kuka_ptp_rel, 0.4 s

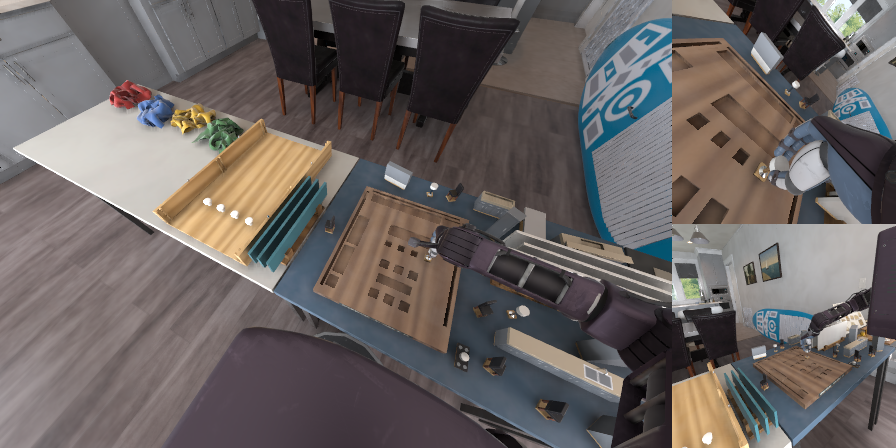R joints 67 39 -97 113 29 -75 85, 473 -83 81, -4 -4 -100, 100 2 -4, 17, tips 12 25 104, 20 53 105, 5 56 106, -9 36 47, -18 35 43. Torso joints 682. Base. Head 27 57. Camera 114 30 630, 48 24 -84, 45 -89 0

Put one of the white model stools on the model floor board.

PTP_REL {A1 -0.63, A2 -0.30, A3 -0.36, A4 -1.28, A5 -0.70, A6 1.05, A7 0.01}
GRIP(2.1)
